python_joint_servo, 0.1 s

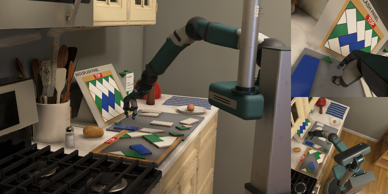R joints -24 71 65 7 -1, 706 306 53, -1 -2 -100, 91 42 -1, 16, tips 15 25 124, 16 69 125, 6 44 74. Torso joints 852. Base. Camera -1108 871 540, 92 -33 -20, -33 -94 3
arm.servo_j([-0.422, 1.242, 1.143, 0.122, -0.020])
arm.gripper.move(0.016)
arm.move_thumb(0.015, 0.025, 0.124)
arm.move_index(0.016, 0.069, 0.125)
arm.move_middle(0.006, 0.044, 0.074)
torso.move(0.852)
base.move(0.000, 0.000, 0.000)

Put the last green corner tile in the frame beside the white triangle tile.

arm.servo_j([-0.448, 1.361, 0.906, 0.232, -0.024])
arm.move_thumb(0.015, 0.025, 0.125)
arm.move_index(0.015, 0.069, 0.125)
